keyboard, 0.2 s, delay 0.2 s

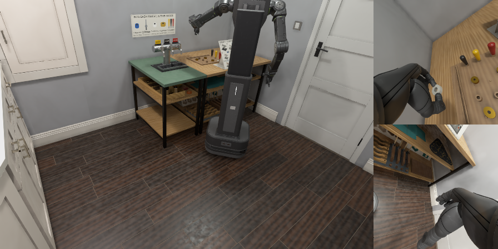R 841 794 2000, 16 98 -11, 11 10 99, 81, tips 13 -10 103, 18 89 104, 3 90 105, -11 90 102, -24 88 86. L 137 479 2590, 1 100 3, -49 3 -87, 8, tips 15 -24 90, 15 -52 92, 5 -38 53, -8 -35 47, -18 -35 42. Base. Camera 1515, 3 55 84, 100 -5 0

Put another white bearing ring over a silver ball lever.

L> a29 r2 s34 q4 x8 thumb 0 1 1 index 0 -2 1 middle 0 0 1 little 0 0 1
